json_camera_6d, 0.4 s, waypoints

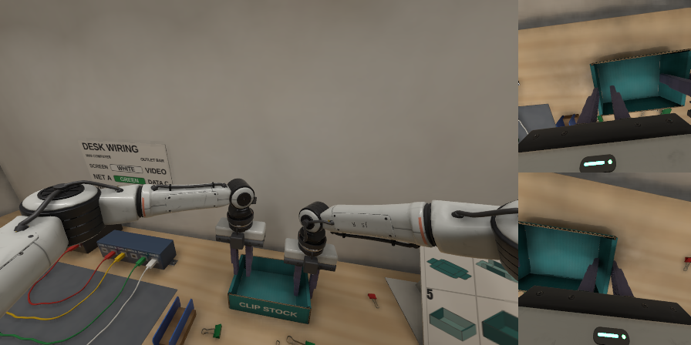R 129 348 508, -3 94 35, 98 9 -15, 28. L -50 293 520, -1 93 36, 99 7 -16, 26. Base. Camera 535, 0 -94 -35
{"right": {"position": [0.129, 0.348, 0.508], "rotation": [0.175, -0.343, 0.923, 0.984, 0.085, -0.154], "gripper": 0.028}, "left": {"position": [-0.050, 0.293, 0.520], "rotation": [0.169, -0.351, 0.921, 0.986, 0.067, -0.156], "gripper": 0.026}, "base": [0.000, 0.000, 0.000]}

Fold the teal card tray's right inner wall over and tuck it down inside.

{"right": {"position": [0.136, 0.354, 0.509], "rotation": [0.175, -0.348, 0.921, 0.985, 0.061, -0.164], "gripper": 0.000}, "left": {"position": [-0.051, 0.303, 0.525], "rotation": [0.171, -0.347, 0.922, 0.985, 0.061, -0.160], "gripper": 0.026}, "base": [0.000, 0.000, 0.000]}
